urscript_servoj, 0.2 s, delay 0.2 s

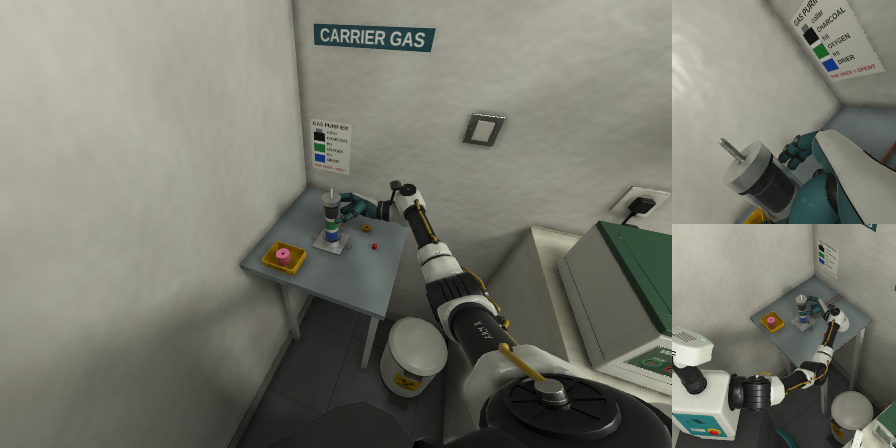R joints 39 32 59 101 -66 6, 626 -290 131, 8 97 -21, 100 -8 1, 67, tips 15 6 124, 24 88 126, 7 88 126, -10 40 61, -22 40 55. Torso joints 360. Base. Head -25 40. Camera 83 -40 618, 67 -32 -67, -42 -91 1
servoj([0.6810, 0.5568, 1.0218, 1.7546, -1.1598, 0.1125])
rq_move(77)
set_thumb([0.015, 0.006, 0.124])
set_index([0.024, 0.088, 0.126])
set_middle([0.007, 0.088, 0.126])
set_ring([-0.010, 0.040, 0.061])
set_little([-0.022, 0.040, 0.055])
set_torso([0.360])
set_base([0.000, 0.000, 0.0000])
set_head([-0.4335, 0.7042])

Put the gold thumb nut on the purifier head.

servoj([0.8141, 0.6195, 0.8359, 1.6895, -1.2839, 0.0035])
rq_move(78)
set_thumb([0.015, 0.005, 0.124])
set_middle([0.007, 0.087, 0.126])
set_ring([-0.010, 0.040, 0.065])
set_little([-0.021, 0.039, 0.059])
set_base([0.000, 0.000, 0.0001])
set_head([-0.4316, 0.7042])
